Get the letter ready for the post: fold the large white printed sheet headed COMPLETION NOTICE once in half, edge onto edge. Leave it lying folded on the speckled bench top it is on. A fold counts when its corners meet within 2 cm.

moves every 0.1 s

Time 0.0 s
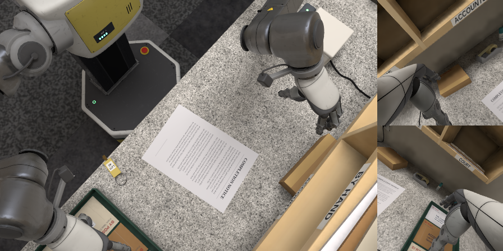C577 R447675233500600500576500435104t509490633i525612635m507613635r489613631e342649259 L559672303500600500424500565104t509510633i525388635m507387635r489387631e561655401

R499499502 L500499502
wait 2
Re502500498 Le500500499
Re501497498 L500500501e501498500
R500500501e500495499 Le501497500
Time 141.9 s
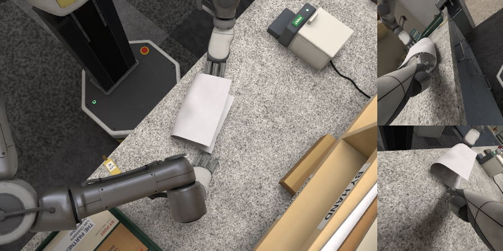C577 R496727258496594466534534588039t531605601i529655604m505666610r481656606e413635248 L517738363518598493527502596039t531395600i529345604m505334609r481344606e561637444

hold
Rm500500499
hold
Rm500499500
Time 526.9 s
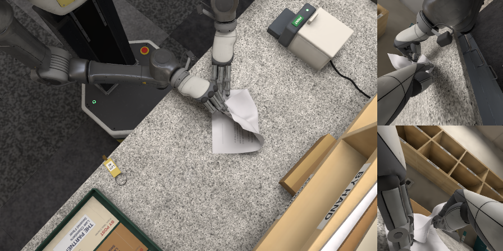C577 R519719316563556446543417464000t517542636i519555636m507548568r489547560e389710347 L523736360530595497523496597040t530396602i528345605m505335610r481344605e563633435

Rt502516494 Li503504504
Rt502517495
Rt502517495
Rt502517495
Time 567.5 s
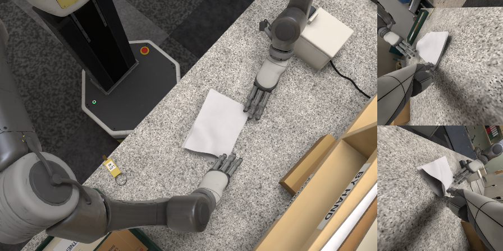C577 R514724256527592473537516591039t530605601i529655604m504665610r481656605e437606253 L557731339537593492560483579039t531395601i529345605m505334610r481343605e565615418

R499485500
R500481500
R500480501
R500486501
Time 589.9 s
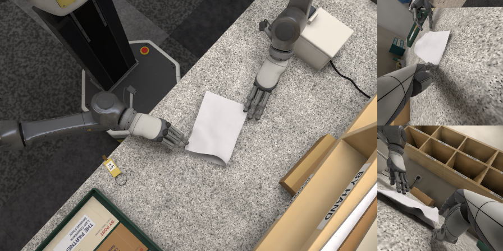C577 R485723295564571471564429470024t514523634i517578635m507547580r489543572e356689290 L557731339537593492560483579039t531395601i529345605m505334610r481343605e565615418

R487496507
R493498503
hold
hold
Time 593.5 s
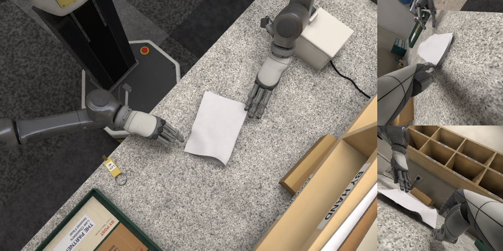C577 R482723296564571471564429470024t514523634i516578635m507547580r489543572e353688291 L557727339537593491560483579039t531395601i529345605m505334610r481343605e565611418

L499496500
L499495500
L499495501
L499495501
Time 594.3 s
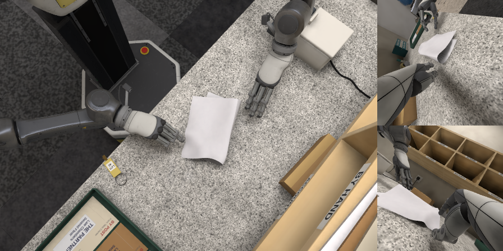C577 R482723296564571471564429470024t514523634i517578635m507547580r489543572e353688291 L557723339537593492560483579039t531395601i529345605m505334610r481343605e565607418

L499493500
L500493501
L500493501
L499493501
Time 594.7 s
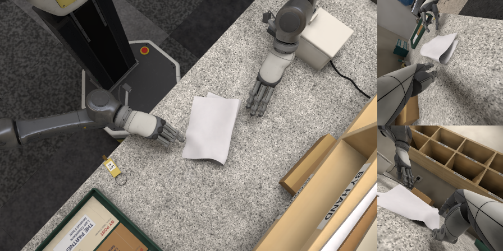C577 R482723296564571471564429470024t514523634i517578635m507547580r489543572e353688291 L557720339537593491560484579039t531395601i529345605m505334610r481343605e565605418

L499491500
L500489500
L501486500
L501485500
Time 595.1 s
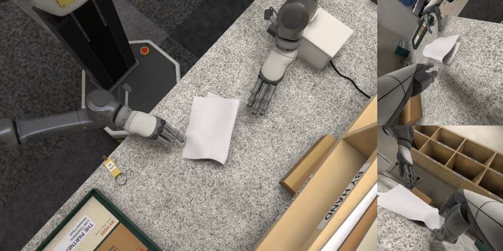C577 R482723296564571471564429470024t514523634i516578635m507547580r489543572e353688291 L557716338537593491560483579039t531395601i529345605m505334610r481344605e565601418

L500489499
hold
hold
hold
L488500506500496499500
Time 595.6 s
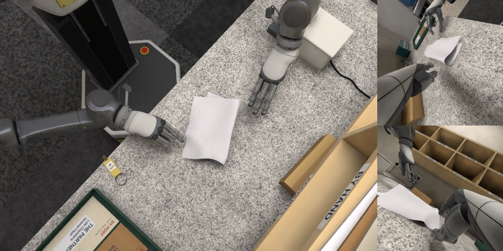C577 R482723296564571471564429470024t514523634i516578635m507547580r489543572e353688291 L558714338537593492560483579039t531395601i529345605m505334610r481343605e564599418

L477501511500493499500e497488487
L474501511500491500500e496488483
L477502509500491500500e496492483
L483505508500492500500e497496485
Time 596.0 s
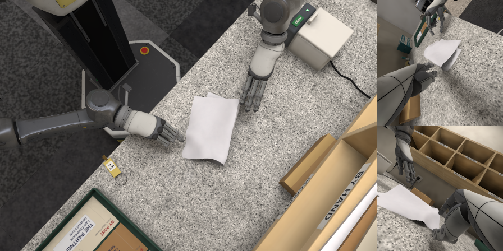C577 R482723296564571471564429470024t514523634i517578635m507547580r489543572e353688291 L548715342538592496550483585039t531395601i529345605m505334610r481343605e563594413

L489506506500494500500
L493509504500497500500
L495512503
L497516502
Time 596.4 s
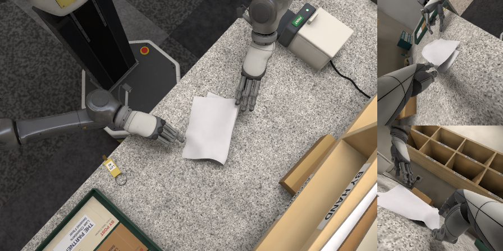C577 R482723296564571471564429470024t514523634i516578635m507547580r489543572e353688291 L545719344538592498545483588039t531395601i529345605m505334610r481343605e563596409

L497517501500500500500e503523503
L498516502e503522505
L498514502e502516502
L498512502e501515501
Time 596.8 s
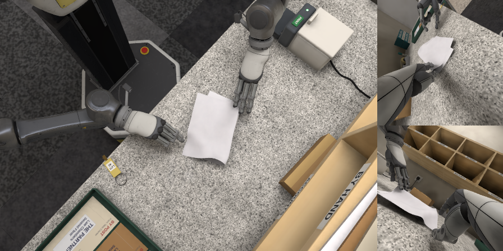C577 R482723296564571471564429470024t514523634i516578635m507547580r489543572e353688291 L544726344538592499545483588039t531395601i529345605m505334610r481343605e564604410

L498511501e501515502
L498509501e502514505
L499509502i500502502
L499509502m503500500
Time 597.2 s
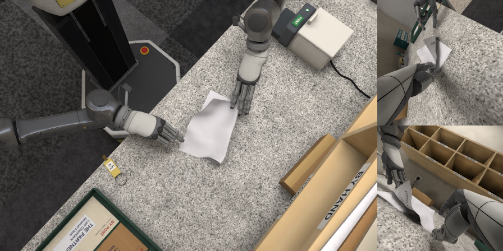C577 R482723296564571471564429470024t514523634i516578635m507547580r489543572e353688291 L544730344538593498545484588040t531395601i529343602m502334609r481343605e564610412

L499508501i499503504
L499506501i499504504m505501501
Li499505505m506501502
Li499505506m507501502
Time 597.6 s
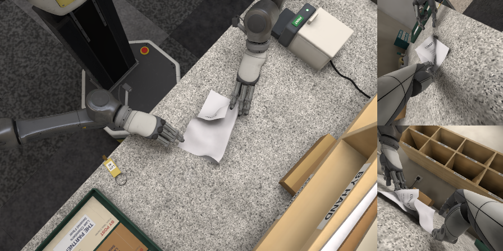C577 R482723296564571471564429470024t514523634i516578635m507547580r489543572e353688291 L544731344537593497544486588040t531395601i530343601m501334609r481343605e565612414

Li498506507m508501501
Lm509501501
Li498506507m509501501
Li498506508m509501500
Li498507508m509501500
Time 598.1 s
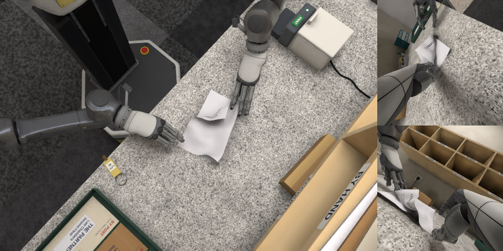C577 R482723296564571471564429470024t514523634i516578635m507547580r489543572e353688291 L544731344537593496544486589040t531395601i530343603m502335611r481343605e565613414

L499501502i497507508m510501500
L500499502
L500497502i497507507
L500495501m509499499
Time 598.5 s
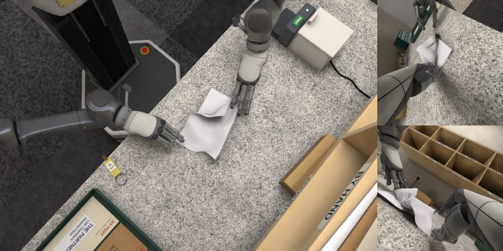C577 R482723296564571471564429470024t514523634i517578635m507547580r489543572e353688291 L544730344537593497544485588037t531395601i531346606m506337612r481343605e565611414

L500493501i496506506m508498498
L500492501m506497497
L500492501i496502502
L501491500i496500500m502499498
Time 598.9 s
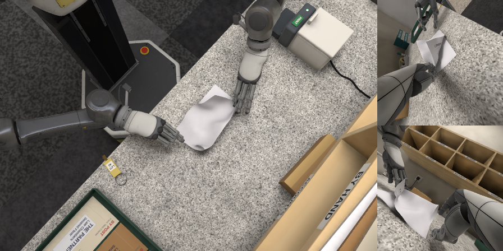C577 R482723296564571471564429470024t514523634i516578635m507547580r489543572e353688291 L544727344538593498545484588037t531395601i528350610m510334610r481343605e564608413

L501490500i497499498m500499499
L501490500i498498497m499500499
L501489500i499497497m498500500
L500488500m498501501
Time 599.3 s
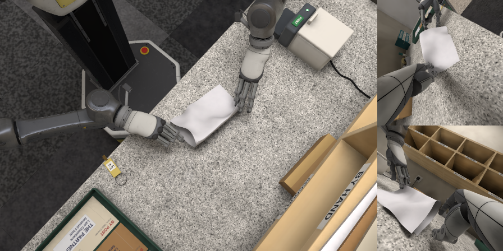C577 R482723296564571471564429470024t514523634i516578635m507547580r489543572e353688291 L545724344538592498545483588038t531395601i526348607m509334609r481343605e564604413

L500487500i501498498m497501501
L501486500i502498498m497501501
L501485500
L501484500
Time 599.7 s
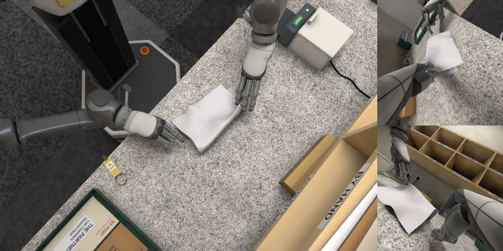C577 R482723296564571471564429470024t514523634i516578635m507547580r489543572e353688291 L545718344538592498545483588039t531395601i528345605m505334610r481343605e564598413

L501484500i501500500
L501484500
L501490500
hold
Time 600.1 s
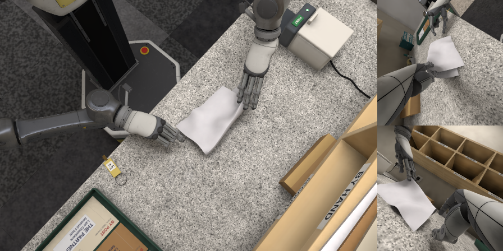C577 R482723296564571471564429470024t514523634i516578635m507547580r489543572e353688291 L546713343538592498545483588039t531395601i529345605m505334610r481343605e563593414

hold
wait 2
Lt500501501i500502502m500502503
Lt500502501i501507508m500529521r500513512
Lt498510503i502520518m500590520r503563526
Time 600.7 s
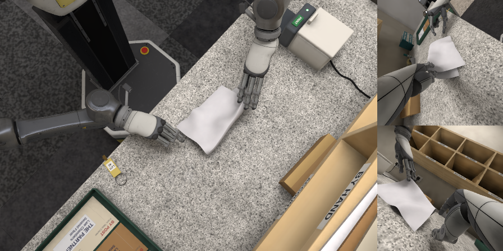C577 R482723296564571471564429470024t514523634i516578635m507547580r489543572e353688291 L546713343538592498545483588034t530396601i530348608m505343618r481347609e563593414

Lt497515502i502525520m501614474r507606497
Lt498514500i501525516m501580435r508594450
Lt498510500i500516508r505545436
Lt499506501i500509504
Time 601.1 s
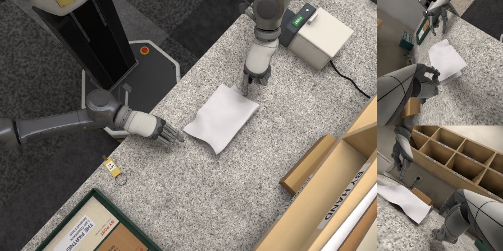C577 R482723296564571471564429470024t514523634i517578635m507547580r489543572e353688291 L546713343538592498545483588000t528411601i531378630m506457575r490461577e563593414

Lt500503500r500499488
Lr500499496
Lt500501501m500500498
Lt500501501
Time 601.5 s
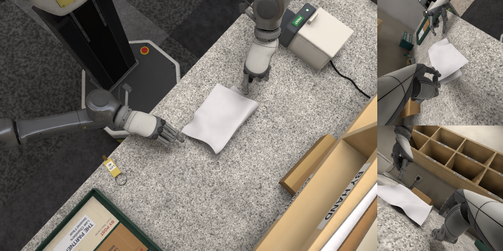C577 R482723296564571471564429470024t514523634i516578635m507547580r489543572e353688291 L546713343538592498545483588000t527414602i531381631m505457571r490459564e563593414

hold
Lt500501500
R498491500 L499495501
R496480500 L499490501
R495474499e496493492 L499487501e497488498
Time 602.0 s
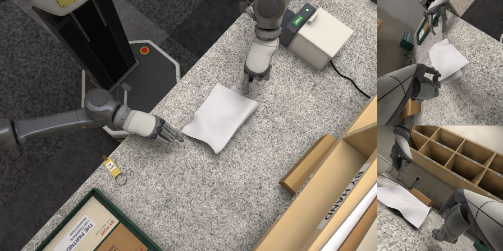C577 R482719296564571471564429470024t514523634i517578635m507547580r489543572e352687290 L546711344538592498545483588000t527414602i531381631m505457570r490459563e563591414

R495474499e497493491 L499487500
R495474499e497493492 L499488500
R496474499e497493493 L500488501
R497482500 L500491501
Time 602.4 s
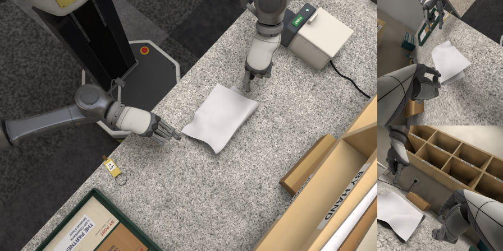C577 R480708295564571471564429470024t514523634i516578635m507547580r489543572e350684287 L546706343538592498545483588000t527414602i531381631m505457570r490459563e562586414

hold
R499498501
hold
hold
Lt500499501i500495498m500500502
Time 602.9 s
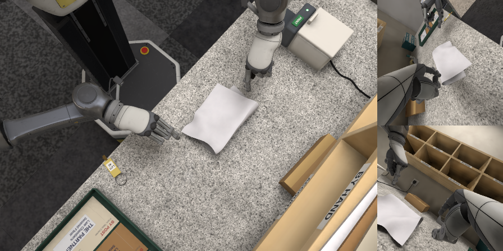C577 R480706295564571471564429470024t514523634i517579635m507547580r489543572e349683286 L546705343538592498545483588000t527414602i531381631m505457570r490459563e562585414

Lt501491499i499484491m500499527r500503513
Lt502486501i498477486m500462562r498485552
Lt502487501i498472478m499399550r494430564
Lt502489498m499382505r492390528
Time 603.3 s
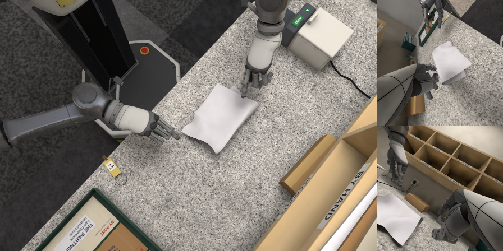C577 R479706295564571471564429470024t514523634i516579635m507547580r489543572e349683287 L546705343538592498545483588016t529401604i529352612m505385637r486416631e562585414

Li499490490r494405486
Lt501497498i500496496r497454475
Lt500499498i500498498m500494494
Lt500499499m500498498r500496496
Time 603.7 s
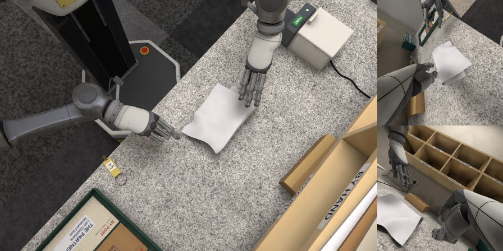C577 R479706295564571471564429470024t514523634i516579635m507547580r489543572e349683287 L546705343538592498545483588040t530396601i529345605m504335611r481345607e562585414

Rt501506500i500508500m500500504
Rt504526498i500534497m499504525r500500513
Rt510552489i502555486m497544553r497519546
Rt514568472i508556476m497602535r494571554
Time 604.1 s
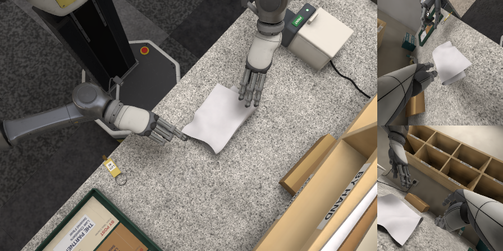C577 R480706295564571471564429470021t521562630i518625627m504572628r488551608e349683287 L546705343538592498545483588039t530395601i529345605m504334610r481344605e562585414

Rt512555468i509536478m500605501r493603521
Rt506527480i509517487r496584488
Rt502507493i505508492
Rt501504496i503505494m500508492r499512490
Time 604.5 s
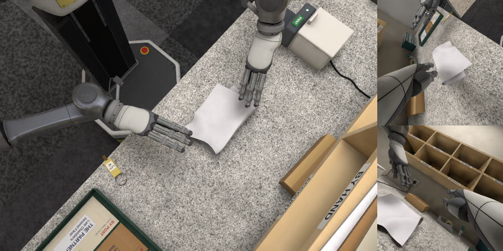C577 R480706295564571471564429470039t529601605i528652609m505661615r482650611e349683287 L546705343538592498545483588039t530395601i529345605m504334610r481344605e562585414

Ri501504495r499507494
R500499497498496504500i501503496m500504496r499505495 L500499500
R500499493495491509500i501503496 L501499498500501499500
R500498491493487512500 L501500497501502499500
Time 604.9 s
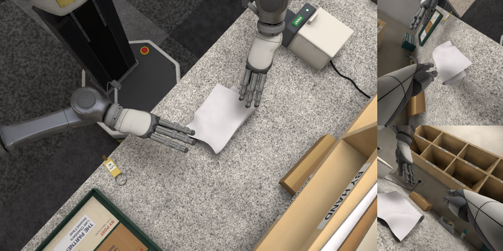C577 R480707293561574472572434479039t530604601i529652608m505666610r481656606e350679282 L546705343539592498545483587039t530395601i529345605m504334610r481344605e561585414

R501498491493487512500 L501500496501502499500
R501498491493487512500 L501500497501502499500
R502498492493487512500e514464464 L501499498501502498500
R503498492494487512500 L502499498500502498500
